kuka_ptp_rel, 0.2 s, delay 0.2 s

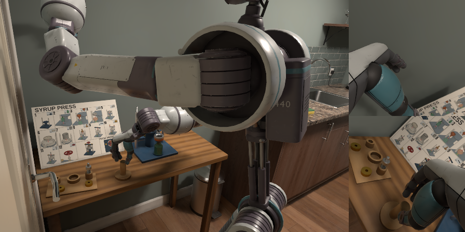R joints 50 30 -72 120 11 -86 67, 524 42 98, 1 0 -100, 99 16 1, 33, tips 22 31 153, 30 85 155, 6 84 154. L joints 92 12 -34 73 43 -100 15, 862 47 618, 0 0 -100, -94 33 1, 119, tips 21 14 152, 30 -130 154, 6 -130 154. Torso joints 546. Base. Camera -184 685 705, 52 -77 -37, -80 -59 8

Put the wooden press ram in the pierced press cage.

R: PTP_REL {A1 -0.05, A2 0.03, A3 -0.01, A4 -0.03, A5 -0.05, A6 0.08, A7 0.01}
R: GRIP(32.4)
